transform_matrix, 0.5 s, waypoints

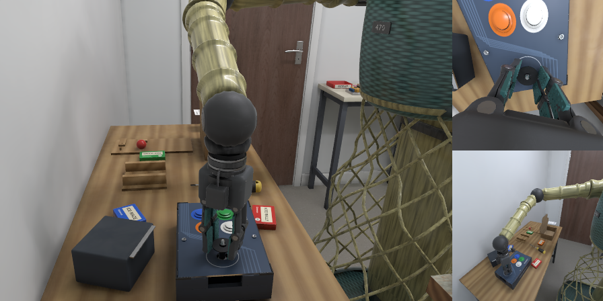R 699 247 97, 1 -1 -100, -75 66 -1, 35. Base. Camera 894 748 495, -33 -86 -38, -94 35 3
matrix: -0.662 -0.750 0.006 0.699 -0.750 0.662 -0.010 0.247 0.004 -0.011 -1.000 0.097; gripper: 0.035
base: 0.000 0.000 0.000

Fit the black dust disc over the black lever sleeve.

matrix: -0.661 -0.750 0.006 0.698 -0.750 0.661 -0.008 0.247 0.002 -0.010 -1.000 0.094; gripper: 0.030
